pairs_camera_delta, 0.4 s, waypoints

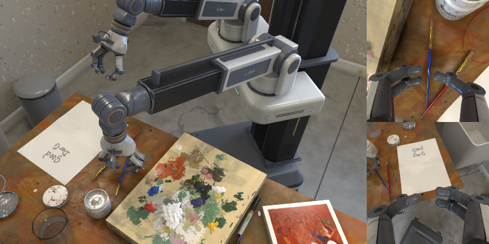R -256 -145 1074, -40 85 33, -71 -52 48, 26, tips 0 -22 129, 12 21 131, -12 21 131. L -174 135 985, 1 68 74, -99 -11 12, 18, tips 0 18 130, 12 -17 131, -12 -17 130. Camera 836, -1 -67 -74

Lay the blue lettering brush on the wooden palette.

R: position x=+0 y=-1 z=+0 rotation rx=-0.4 ry=-0.3 rz=-0.2 grip=+1 thumb thumb_x=+0 thumb_y=+0 thumb_z=+0 index index_x=+0 index_y=+0 index_z=+0 middle middle_x=+0 middle_y=+0 middle_z=+0 | L: position x=-3 y=+5 z=+6 index index_x=+0 index_y=+0 index_z=+0 middle middle_x=+0 middle_y=+0 middle_z=+1
